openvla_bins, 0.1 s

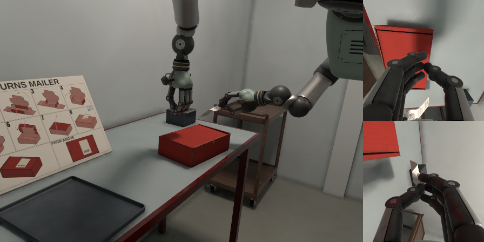R 177 -70 1152, -78 9 61, -20 -97 -10, 0, tips 0 -6 144, 23 0 144, 0 7 147, -23 -1 144. L -15 -39 1004, -9 95 31, -76 -26 59, 0, tips 0 9 145, 23 -3 146, 0 -6 147, -23 -3 146. Base. Camera 407, 6 -96 -28

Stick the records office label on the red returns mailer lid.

133 131 115 126 128 126 0 128 128 128 128 128 128 128 128 128 128 128 128 128 128 128 128 128 128 0 128 128 128 128 128 128 128 128 128 128 128 128 128 128 128
